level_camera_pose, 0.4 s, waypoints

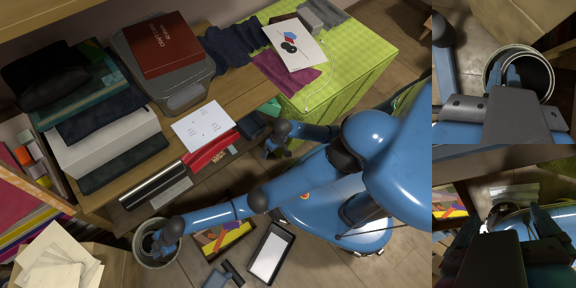R 270 1132 535, 0 100 0, 81 0 58, 94. L -250 1153 77, -48 81 -34, -56 1 83, 14. Camera 1514, 0 89 45, 100 0 0
R568783384500600500581500558094 L437788269452581466444501583014

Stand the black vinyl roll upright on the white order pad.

L438746267450579466443500582000
